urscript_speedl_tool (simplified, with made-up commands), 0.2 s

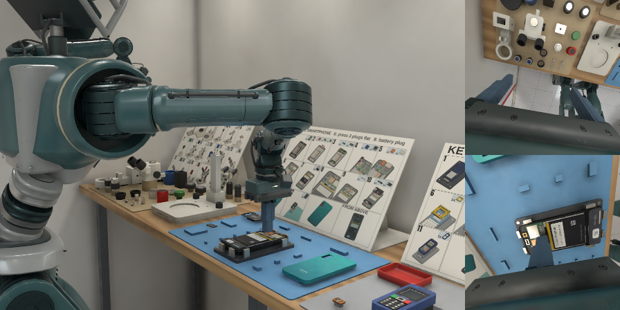R 88 364 1098, 0 100 0, -81 0 -58, 0. L -357 120 1551, 0 100 0, 60 0 -80, 110. Base. Camera 415, 0 17 99, 100 -1 0

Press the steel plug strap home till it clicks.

right: speedl(in_tool([-0.002, -0.001, 0.016, 0.00, 0.00, 0.00]), a=5)
right: rq_move(255)
left: speedl(in_tool([0.000, 0.000, 0.000, 0.00, 0.00, 0.00]), a=5)
left: rq_move(0)
set_base([0.000, 0.000, 0.00])
